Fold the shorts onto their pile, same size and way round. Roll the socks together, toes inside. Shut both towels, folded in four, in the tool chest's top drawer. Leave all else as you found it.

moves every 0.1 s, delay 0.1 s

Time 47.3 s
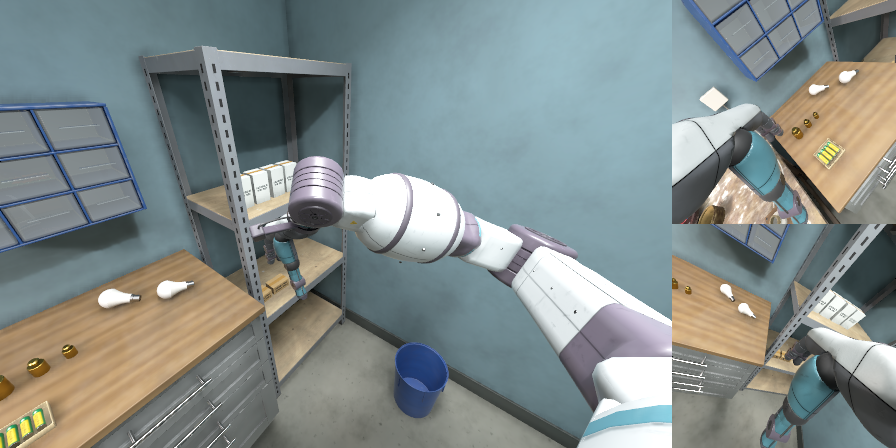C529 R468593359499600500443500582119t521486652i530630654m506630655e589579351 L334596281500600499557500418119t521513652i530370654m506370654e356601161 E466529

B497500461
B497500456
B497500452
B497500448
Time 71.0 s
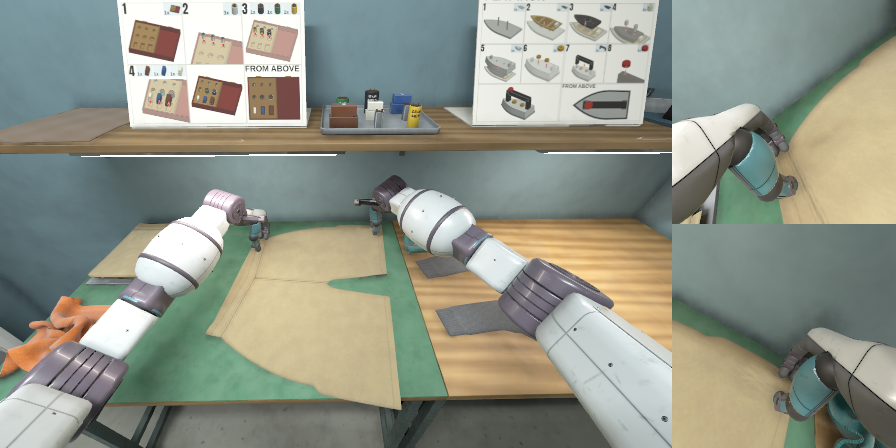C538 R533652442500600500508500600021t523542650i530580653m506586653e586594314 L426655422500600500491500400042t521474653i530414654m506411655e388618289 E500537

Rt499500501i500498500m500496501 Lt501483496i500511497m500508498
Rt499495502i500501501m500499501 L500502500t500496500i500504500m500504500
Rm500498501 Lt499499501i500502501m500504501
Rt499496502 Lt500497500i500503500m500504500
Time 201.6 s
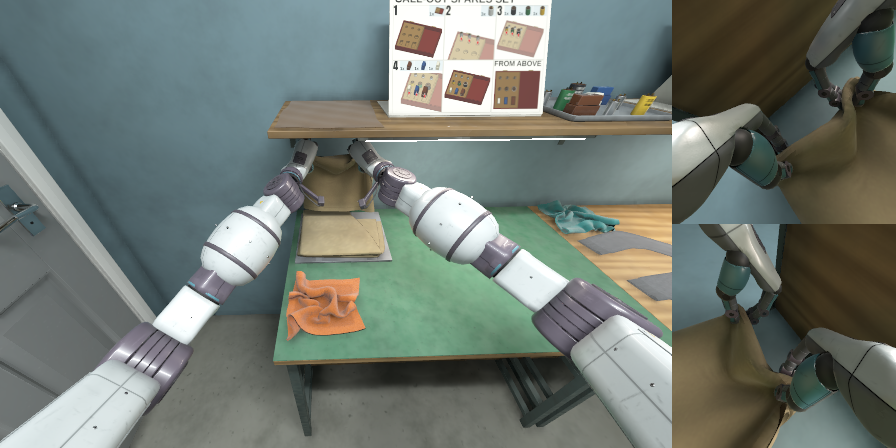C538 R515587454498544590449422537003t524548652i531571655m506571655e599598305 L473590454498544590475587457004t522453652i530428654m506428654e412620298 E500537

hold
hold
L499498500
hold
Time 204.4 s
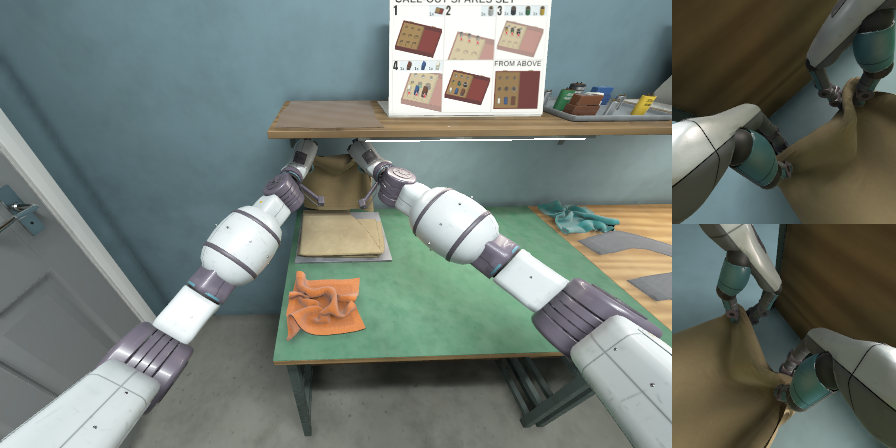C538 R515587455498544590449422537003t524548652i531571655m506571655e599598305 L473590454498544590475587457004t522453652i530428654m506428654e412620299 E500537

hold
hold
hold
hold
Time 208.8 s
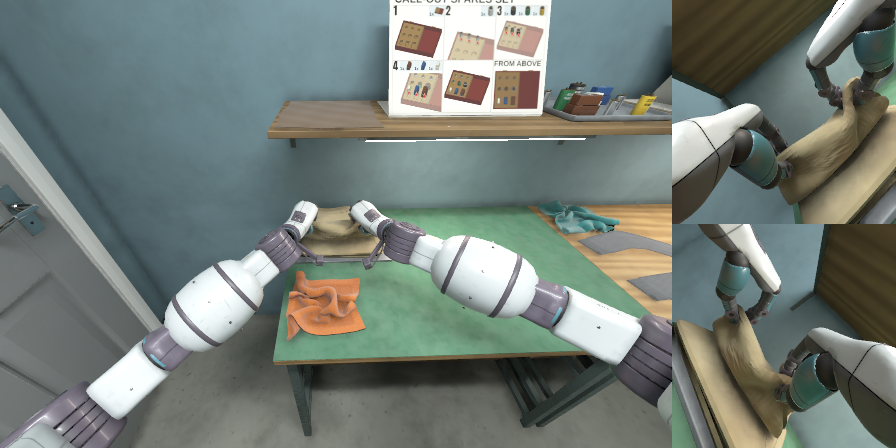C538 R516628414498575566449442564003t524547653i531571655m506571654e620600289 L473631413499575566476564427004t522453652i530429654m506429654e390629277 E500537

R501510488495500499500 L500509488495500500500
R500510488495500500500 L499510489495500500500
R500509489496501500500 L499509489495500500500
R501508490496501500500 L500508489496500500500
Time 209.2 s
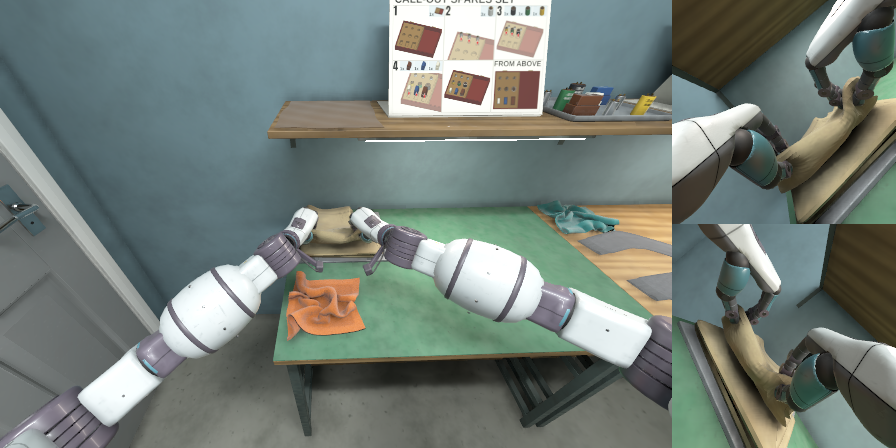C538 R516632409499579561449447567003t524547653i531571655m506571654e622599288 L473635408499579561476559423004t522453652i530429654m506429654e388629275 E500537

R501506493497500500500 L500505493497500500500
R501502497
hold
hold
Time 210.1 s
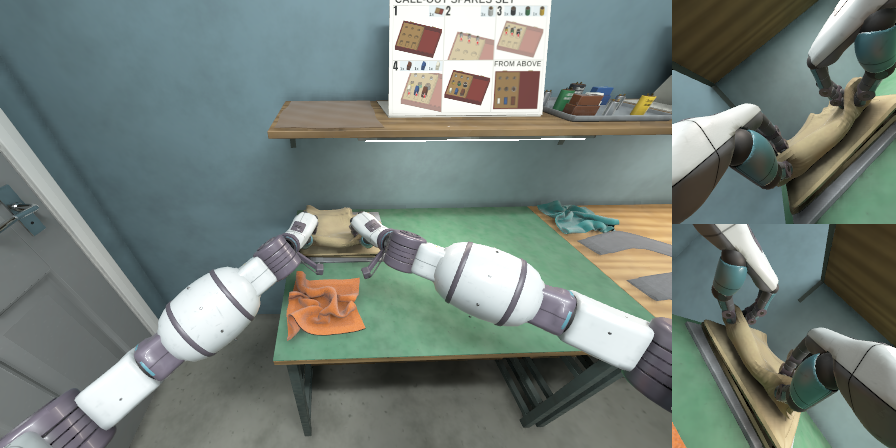C538 R516635406499582557453449572003t524547653i531571655m506571654e622599288 L473638406499582557477556420004t522453652i530429654m506429654e387630274 E500537

R503505501497508504500 L498505503498497498500
R504505501497508504500 L498504503498497499500
R504506501497508504500 L497504503497497499500
R505505502498508504500 L497504503497497498500
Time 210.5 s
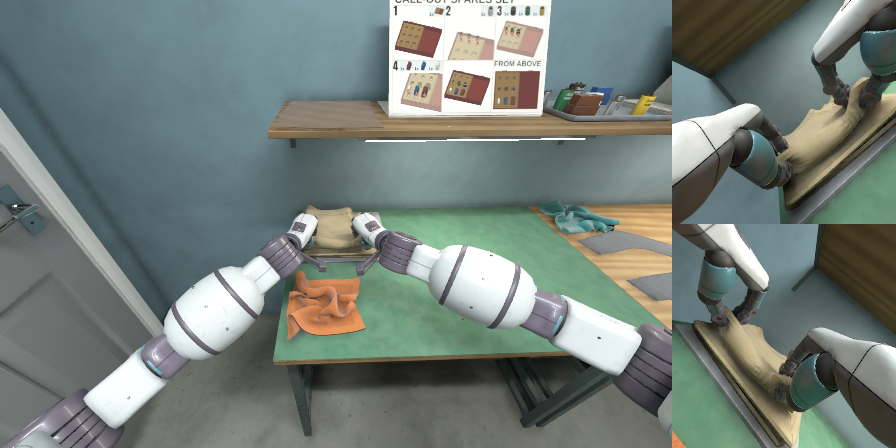C538 R517637406499584554464450579003t524547653i531570655m506571654e620603287 L473640406499584554482553417004t522453652i530429654m506429654e390631275 E500537

R505506502497508504500 L497505503497497498500
R505506502497507504500 L497505503497497499500
R505503502498505502500 L496503503
hold
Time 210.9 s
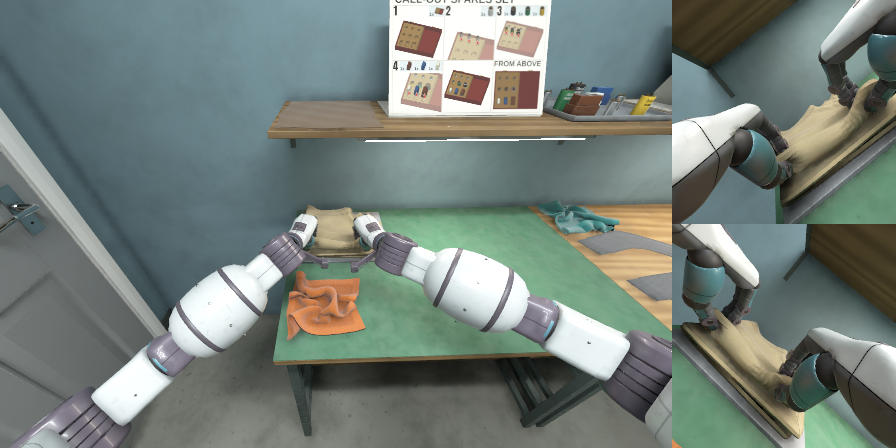C538 R517639407498586550476451584004t524547653i531570654m506572655e617607287 L473642407500586550487550414004t522453652i530429654m506429654e392632276 E500537

hold
hold
R504501502499501499500t501523491i498483494m500491496 L496501502499499500500t502478491i499516494m500508497
R504500502497501499500t500513495i499491496m500496497 L496500502497499500500t501487495i499509496m500502498
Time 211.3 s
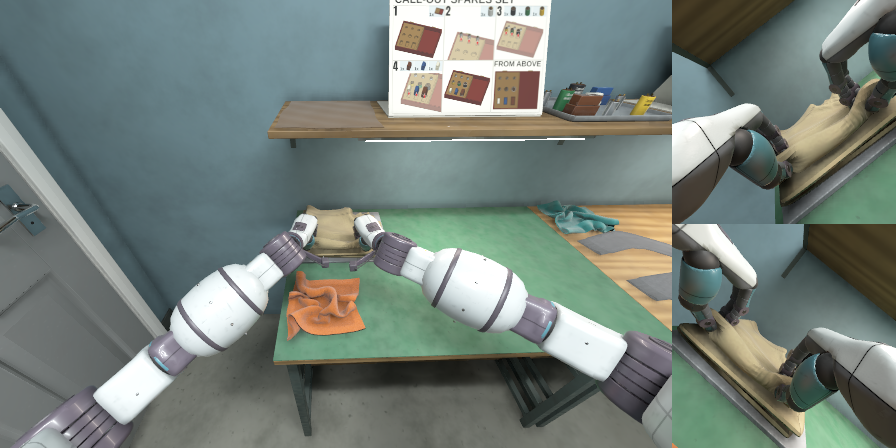C538 R517640407498587549477452585004t523547653i531570654m506572655e617607287 L473642407500587549487549414004t522453652i530429654m506429654e392632276 E500537

R504499502496501499500t498498499i499503499m500504499 L496499502496499501500t500502499i499497499m500495500
R504499502496501499500t498489501i500510500m500509500 L497498502496499501500t499511501i499491500m500491500
R504499502497501499500t498488501i499510500m500509500 L498498502497500500500t498512501i500491501m500491501
R502498501497500500500t498488501i500509501m499507501 L499498501497500500500t498511502i500492501m500493501
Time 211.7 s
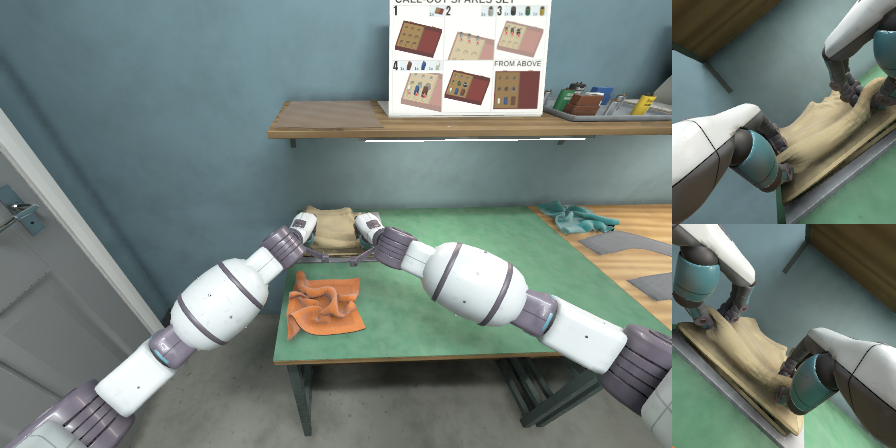C538 R518639407499589545477456587016t522541653i530576654m506578654e617605288 L473641407499589545488545411016t522459652i530423654m506422654e392630278 E500537

R500498501496500500500t499492500i500503500m500502500 L500498501496500500500t499507501i500497501m500498501
R499497501496500500500t500499500 L501498501496500500500t499505500i500499500
R499498501497500500500t500498500i500502500m500502500 L500498501497500500500t500503500i500497500m500497500
R500498500498500500500t500496500i500506500m500506500 L500498501498500500500t500505500i500494500m500493500e497494505
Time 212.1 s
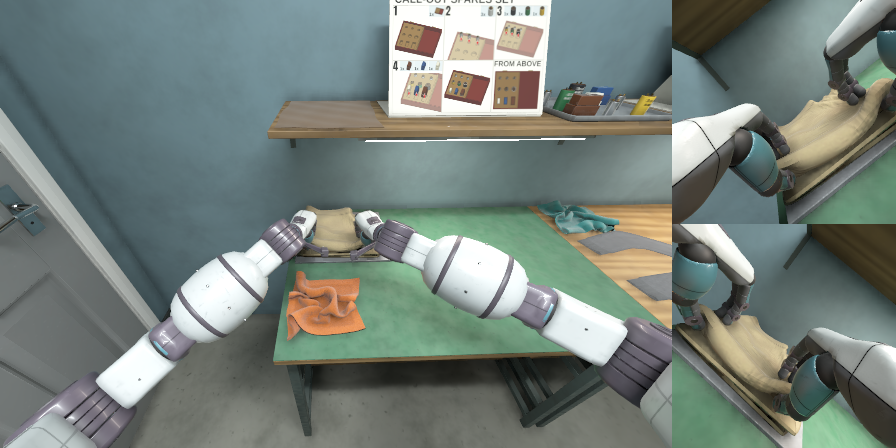C538 R518638407499591541477460589029t521532653i530581654m506582655e617603290 L472641408499591540488540409030t521469653i530418655m506419655e392628280 E500537

R500498500498500500500t500492500i500509500m500509500 L500498500498500500500t501507500i500490500m500490500e497495504
R500498500498500500500t500491500i500509500m500509500 L500498500498500500500t501507500i500491500m500491500
R500498501498500500500 L500498500498500500500
R500497501m500503500 L500498501498500500500
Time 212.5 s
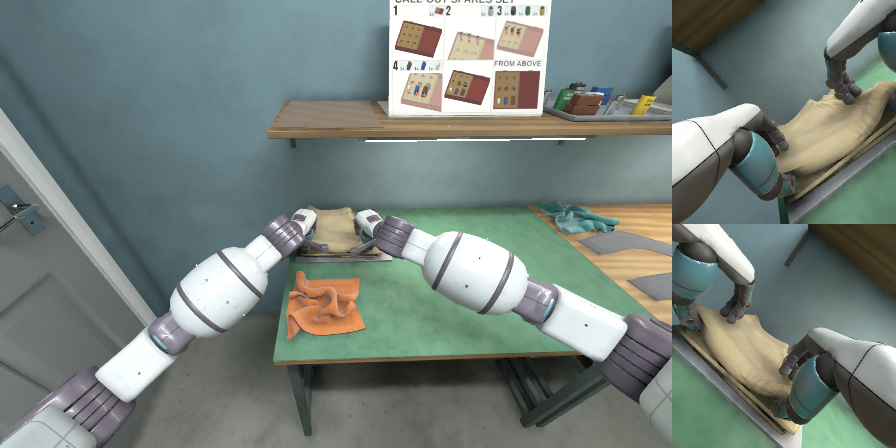C538 R518638407499593538477463590046t521525653i530591654m506591655e617602291 L472640408499593538488538408047t521476654i530408655m506408655e392627282 E500537

R500497500498500500500 L500498501
R500498500498500500500 L500498500498500500500
R500498500498500500500 L500497500
R500498500498500500500 L500497500498500500500
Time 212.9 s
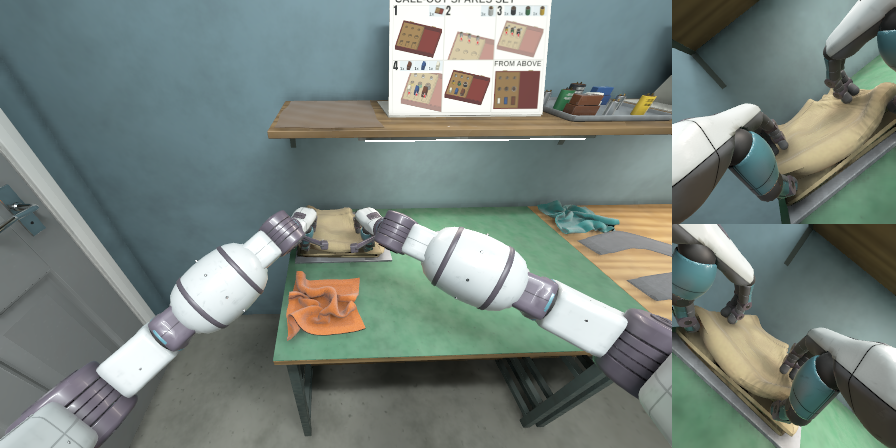C538 R518637407499594535477465591050t521523653i530593655m506593655e616600292 L472639408499594535488535407050t522477654i530407655m506407655e392626283 E500537

R500493498e503493502 L500493497
R501487495e505491501 L499487494
R502484493e506492500 L498485493
R501485492 L499485493
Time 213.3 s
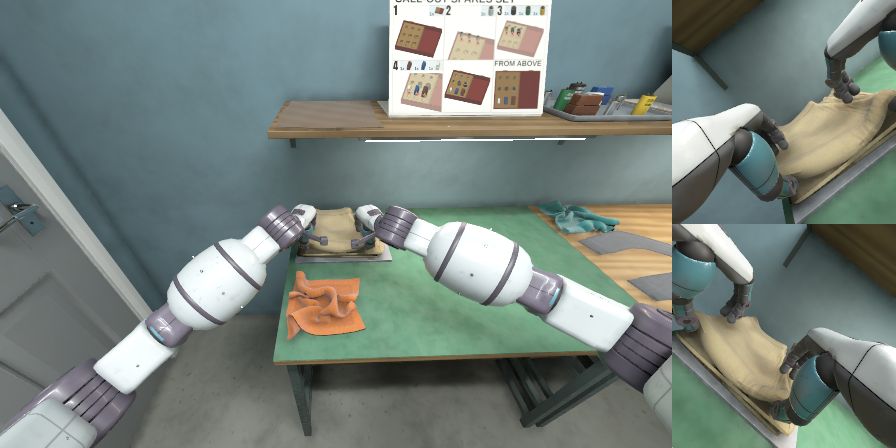C538 R519633405499594534477466591050t521523653i530593655m506593655e617598293 L472635406499594534488534407050t522477654i530407655m506407655e392624284 E500537

R501486493 L499486493
R502485493 L498485492
R511487487 L492486485500502500500
R520488480500499499500 L484487478500503501500
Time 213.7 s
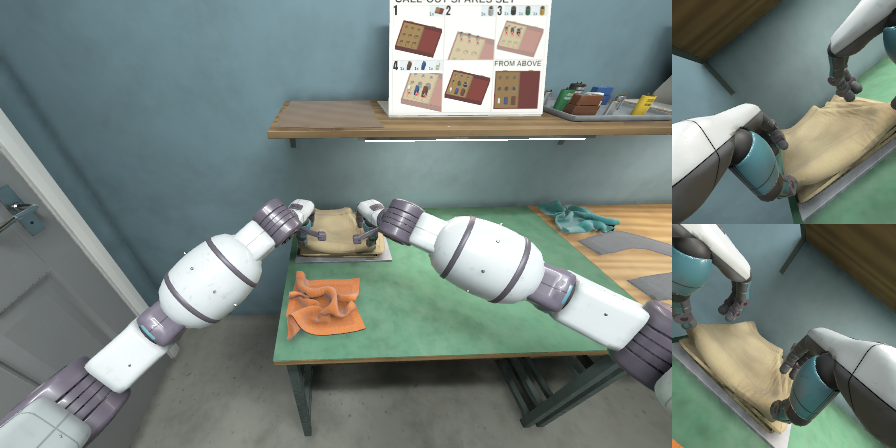C538 R520626402499594534477467591050t521523653i530593655m506593655e620595292 L471629402499594534488534407050t522477654i530407655m506407655e390623284 E500537

R524489476 L480487474500503501500e472492485
R525489476500499500500 L481487474500503501500e472491485
R525490477499498500500 L481488475499503501500e473490485
R525490478 L481489475499503501500e474490484
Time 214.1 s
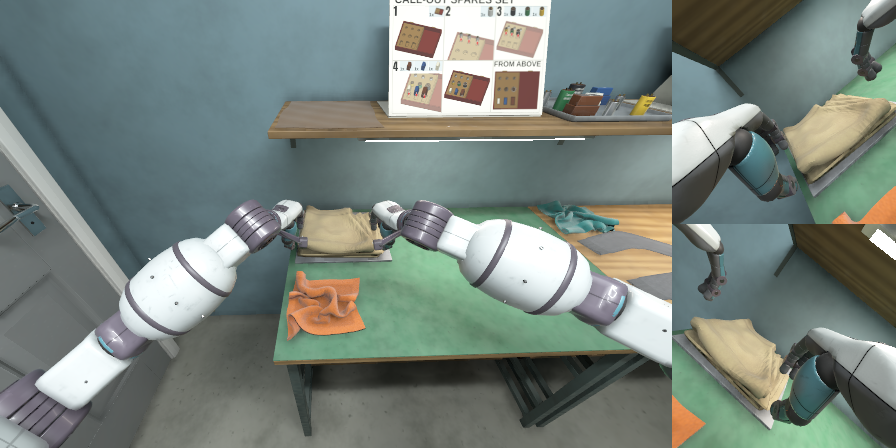C538 R530622392499594535476466591050t521523653i530593655m506593655e631592284 L463623392499594535483534408050t522477654i530407655m506407655e379620278 E500537

R524490477500499499500 L481488475499503501500e474489483
R524490476500499499500 L481488474499503501500e474488483
R524489477 L481487474500503501500
R523490479499499500500 L482489476500503501500
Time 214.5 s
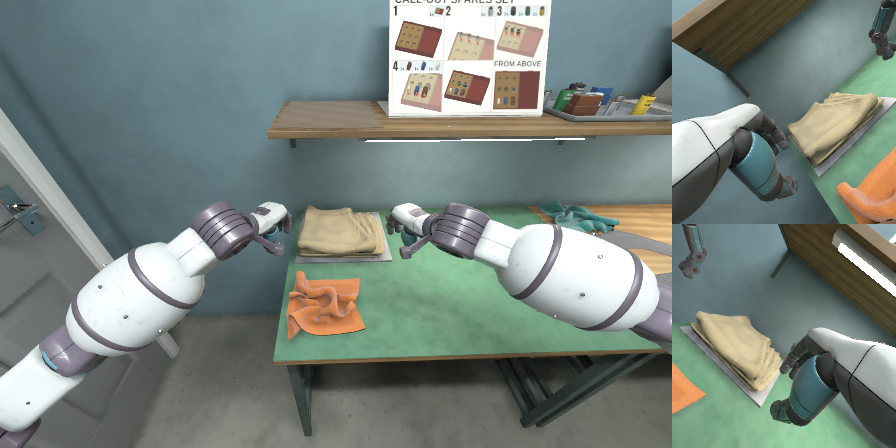C538 R541617382500594535474466590050t521523653i530593655m506593655e642586274 L455618380500594535478534408050t522477654i530407655m506407655e367616270 E500537

R514494487 L489493486
R505499496
hold
hold
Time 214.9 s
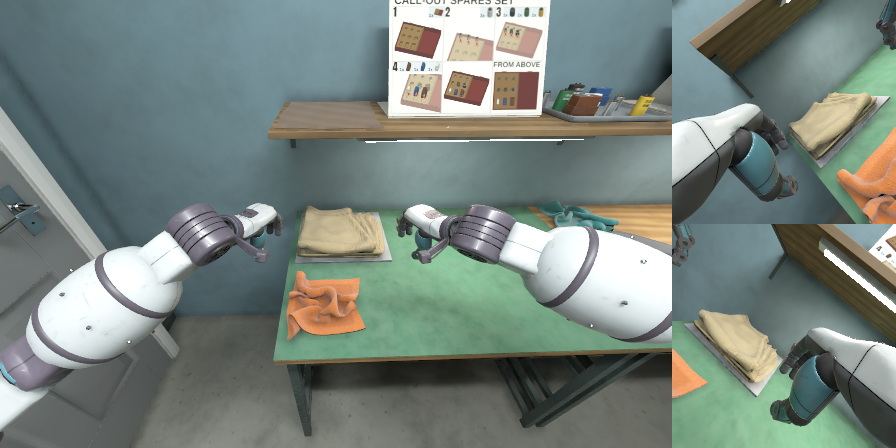C538 R546615377499594534473467590050t521523653i530593655m506593655e648582267 L451615375500594535476534409050t522477654i530407655m506407655e360613265 E500537

hold
hold
R500499499 L500499499
R500499499 L500500499
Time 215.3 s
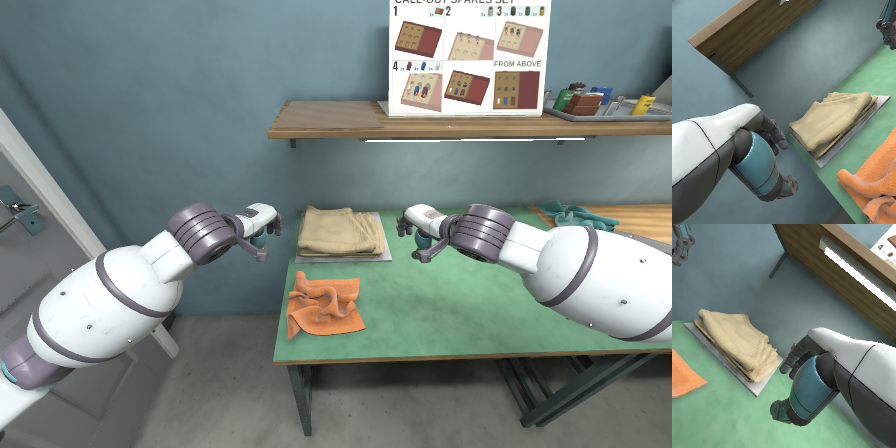C538 R546615377499594534473467590050t521523653i530593655m506593655e648582267 L451615375500594535476533409050t522477654i530407655m506407655e360613265 E500537

hold
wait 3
B500499500
B500497500
R500500500 B500496500
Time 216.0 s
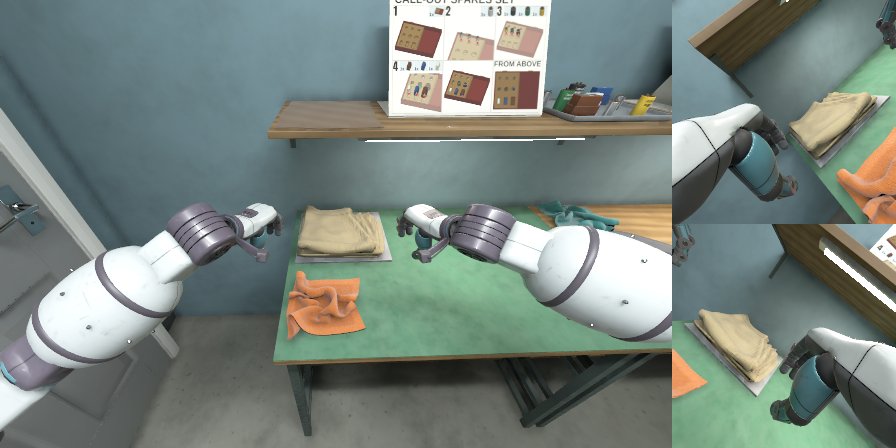C538 R546615377500594534473467590050t521523653i530593655m506593655e648582267 L451615375500594534476533409050t522477654i530407655m506407655e360613265 E500537

B500495500
B500493500
B500492500
B500491500
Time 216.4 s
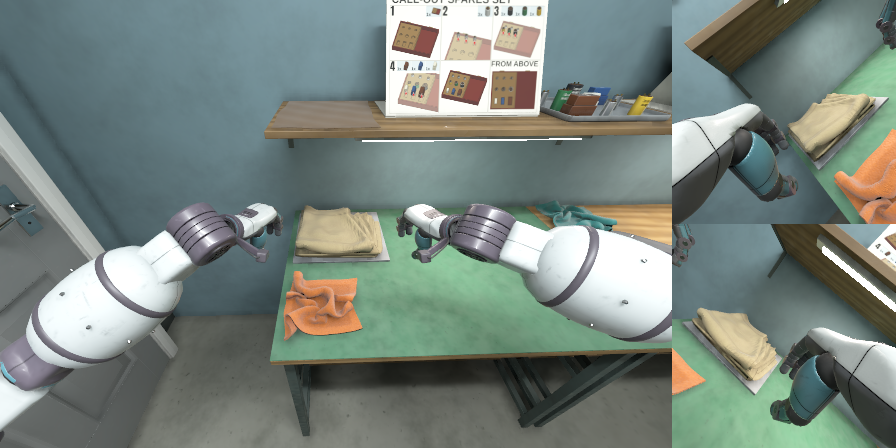C538 R546615377500594534473467590050t521523653i530593655m506593655e648582267 L451615375500594534476533409050t522477654i530407655m506407655e360613265 E500537

B500489500
B501488500
B501487500
B500486500
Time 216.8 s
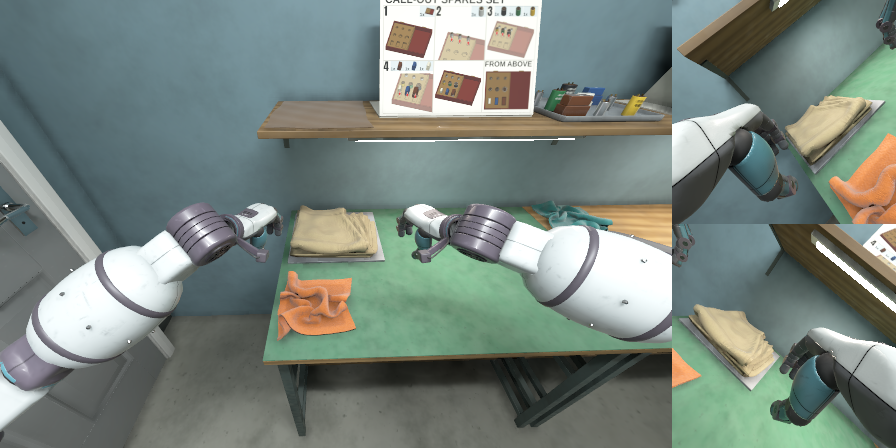C538 R546615377499594534473467590050t521523653i530593655m506593655e648582267 L451615375500594535476533409050t522477654i530407655m506407655e361613265 E500537

B500484501
B500483501
B500482500
B500480500
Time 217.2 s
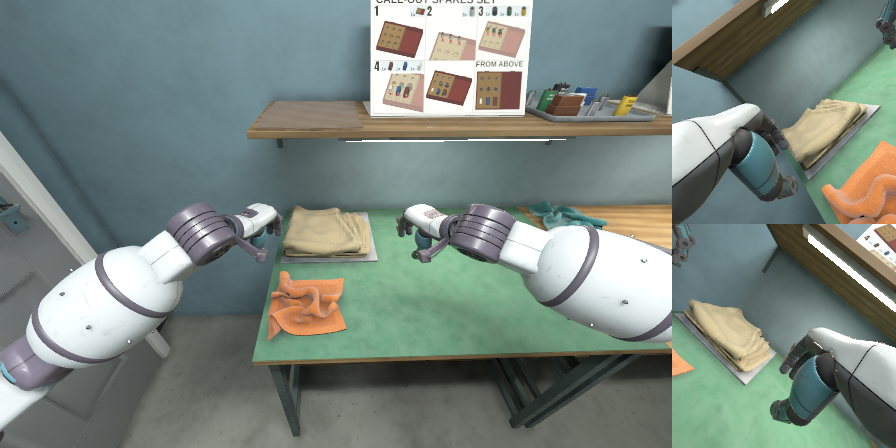C538 R546615377500594534473467590050t521523653i530593655m506593655e648582267 L451615375500594535476533409050t522477654i530407655m506407655e360613265 E500537

B501479500
B501478500
B500477500
B500476500
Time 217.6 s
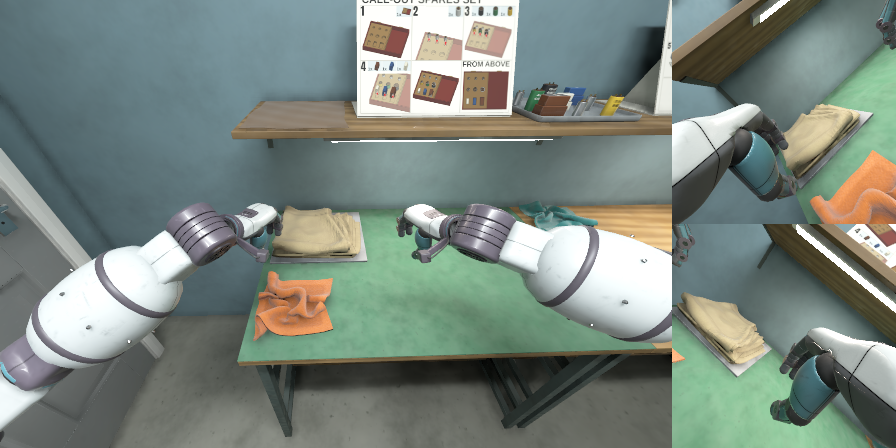C538 R546615377499594534473467590050t521523653i530593655m506593655e649582267 L451615375500594534476533409050t522477654i530407655m506407655e362613265 E500537

B501475500
B501474500
B500473501
B500472501
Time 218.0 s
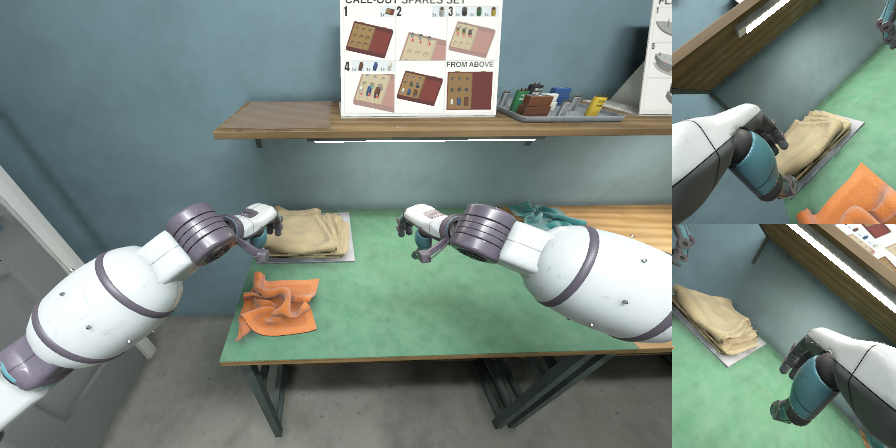C538 R546615377499594534473467590050t521523653i530593655m506593655e648582267 L451615375500594535476533409050t522477654i530407655m506407655e360613265 E500537

B501471500
B501470500
B500469500
B500468500
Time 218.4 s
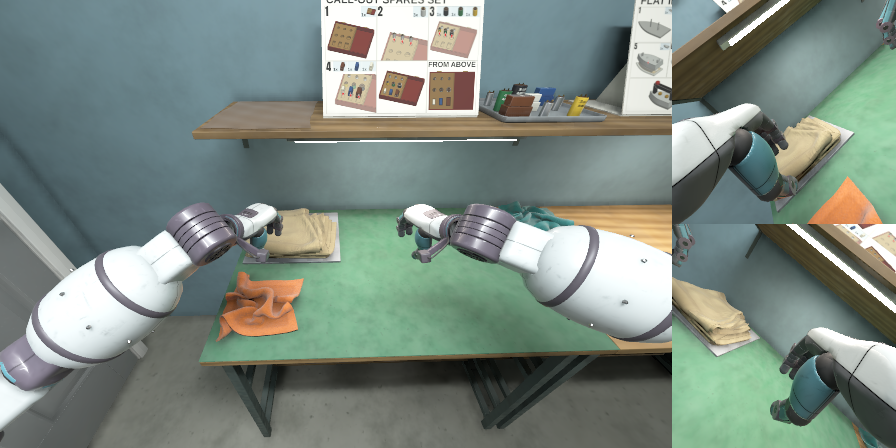C538 R546615377500594534473467590050t521523653i530593655m506593655e648582267 L451615375500594535476533409050t522477654i530407655m506407655e360613265 E500537

B501467500
B501466501
B501465501
B501465500
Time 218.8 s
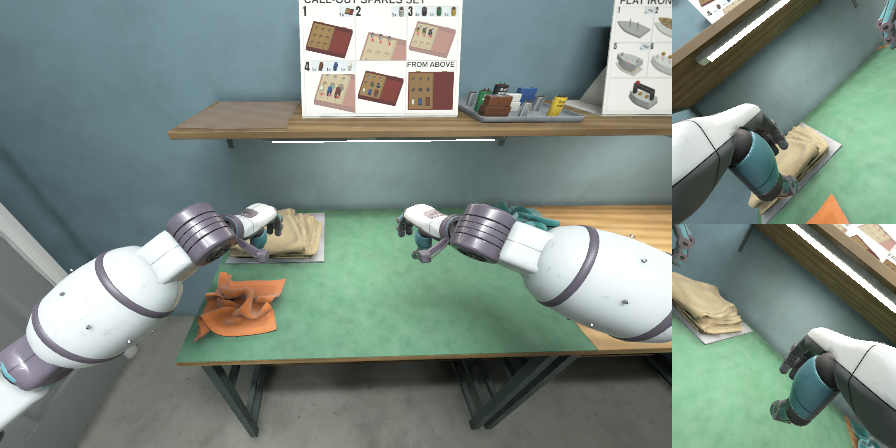C538 R546615377499594534473467590050t521523653i530593655m506593655e650582267 L451615375500594534476533409050t522477654i530407655m506407655e362613265 E500537

B500464500
B500464500
B501463501
B501462500
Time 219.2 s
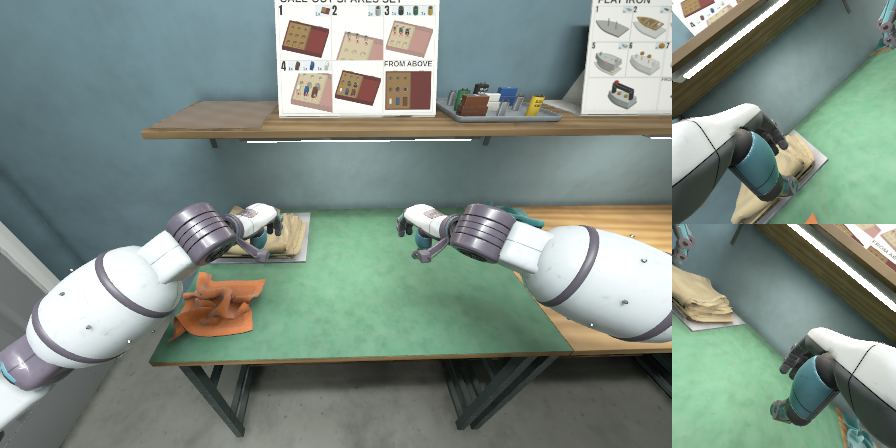C538 R546615377499594534473467590050t521523653i530593655m506593655e648582267 L451615375500594534476533409050t522477654i530407655m506407655e360613265 E500537

B501462500
B501462500
B501461501
B500460501
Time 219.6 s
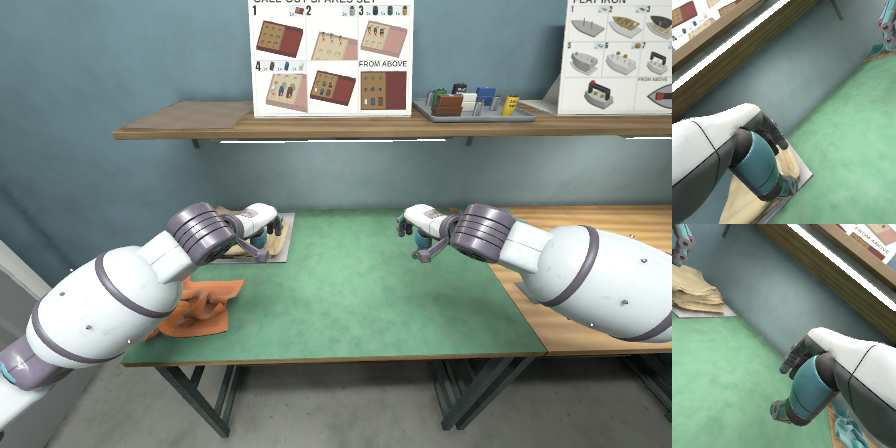C538 R546615377499594534473467590050t521523653i530593655m506593655e648582267 L451615375500594534476533409050t522477654i530407655m506407655e360613265 E500537

B500460500
B501460500
B501459500
B501459501
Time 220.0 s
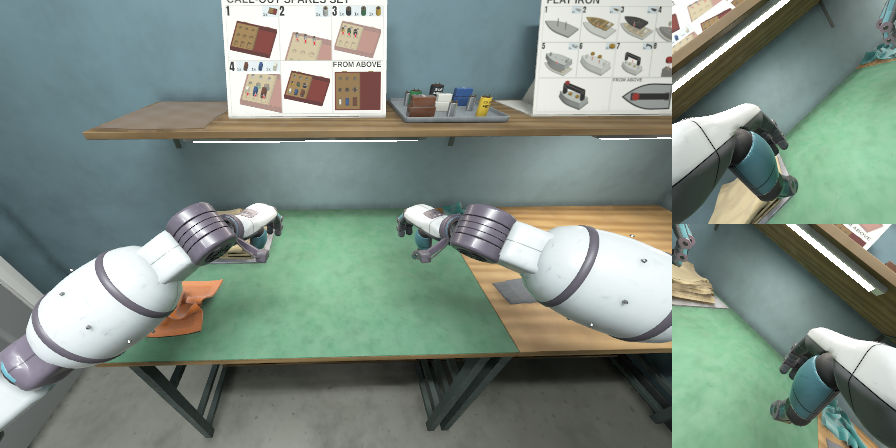C538 R546615377499594534473467590050t521523653i530593655m506593655e648582267 L451615375500594535476533409050t522477654i530407655m506407655e360613265 E500537

B501459501
B501459500
B500459500
B500459500
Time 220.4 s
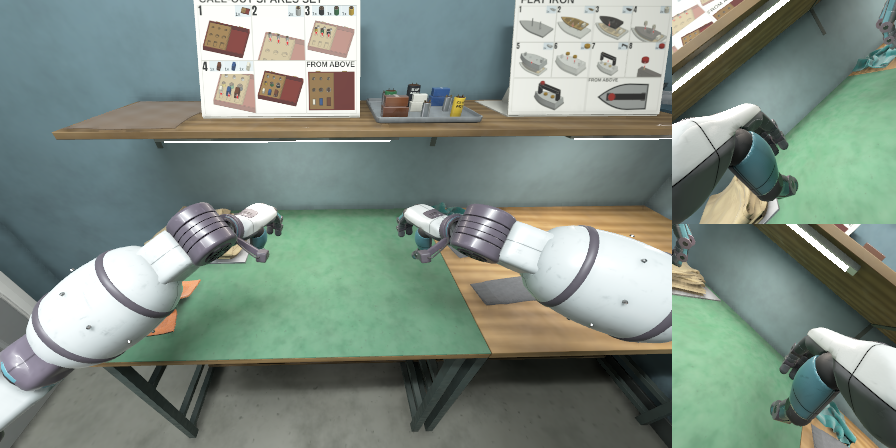C538 R546615377499594534473467590050t521523653i530593655m506593655e648582267 L451615375500594534476533409050t522477654i530407655m506407655e360613265 E500537

B501459501
B501458501
B501458500
B501459500
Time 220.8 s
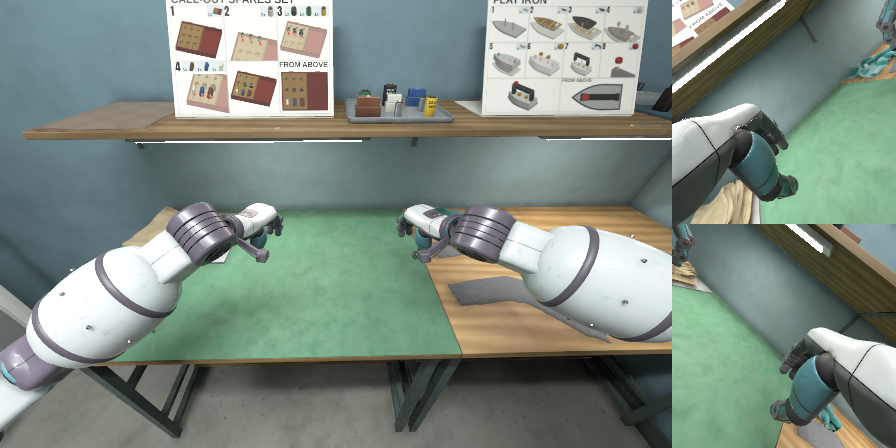C538 R546615377500594534473467590050t521523653i530593655m506593655e650582267 L451615375500594534476533409050t522477654i530407655m506407655e363613265 E500537

B501459500
B500459501
B500460501
B501460500
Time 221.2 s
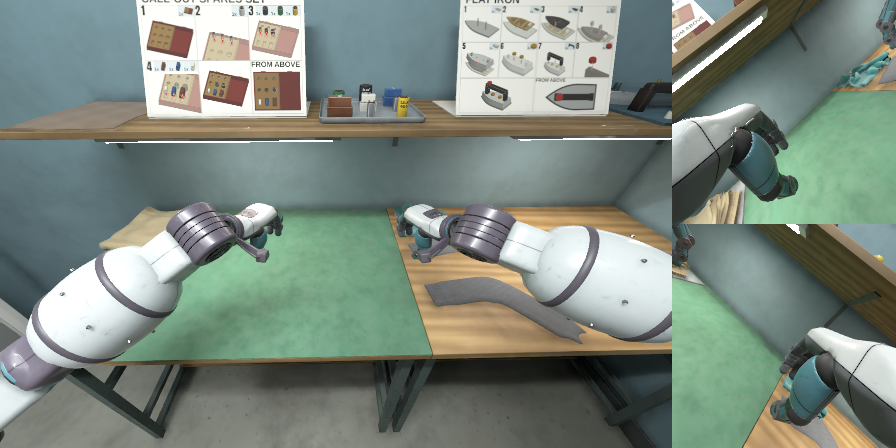C538 R546615377499594534473467590050t521523653i530593655m506593655e648582267 L451615375500594534476533409050t522477654i530407655m506407655e360613265 E500537

B501460500
B501460500
B501461501
B501462500
